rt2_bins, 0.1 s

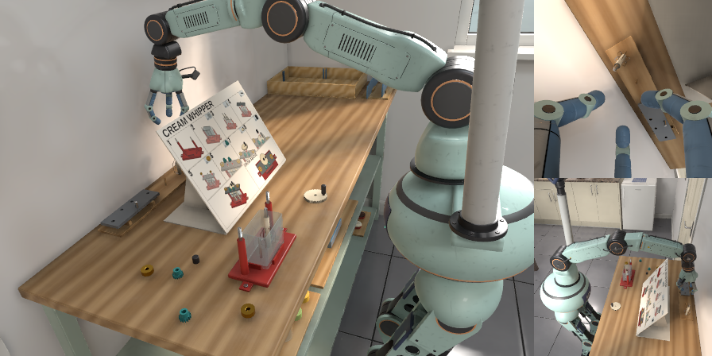R 729 -18 1033, 19 -2 -98, -51 86 -11, 47, tips 0 -32 147, 27 16 146, -27 16 146. Base. Camera 5 855 1421, 38 -79 -49, -91 -40 -7

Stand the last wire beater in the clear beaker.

0 130 122 114 128 128 128 170 128 128 128 128 128 128 128 128 128 128 128 128
